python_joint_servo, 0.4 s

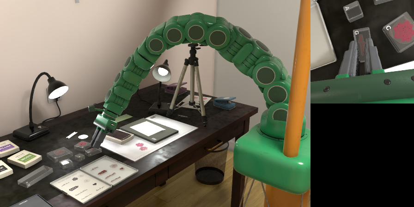R joints -17 18 -10 22 77 12 71, 656 456 39, 9 57 -82, 99 -16 -1, 14. Camera -474 1303 731, 64 -69 -35, -74 -67 -2
arm.servo_j([-0.299, 0.309, -0.171, 0.381, 1.341, 0.215, 1.231])
arm.gripper.move(0.014)

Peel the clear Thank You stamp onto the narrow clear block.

arm.servo_j([-0.303, 0.311, -0.166, 0.382, 1.346, 0.212, 1.216])
arm.gripper.move(0.000)
